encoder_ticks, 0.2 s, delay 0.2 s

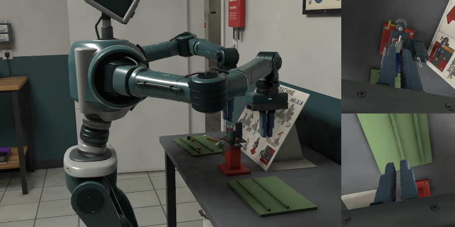R joints 85 55 -78 100 -92 99 -47, 469 -285 1040, 0 -2 -100, -100 -2 1, 8. L joints 101 10 -98 90 -79 84 -11, 433 -23 1036, -1 1 -100, 100 2 -1, 9. Torso joints 443. Base. Camera -25 -1442 1379, 17 96 -22, 98 -18 -3
3013,2678,1164,3182,1001,3177,1509,8,3195,2164,931,3070,1148,3006,1925,9,443,0,0,2048

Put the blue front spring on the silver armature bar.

3013,2678,1164,3182,1001,3177,1509,9,3191,2166,931,3074,1142,2997,1921,7,443,0,0,2048
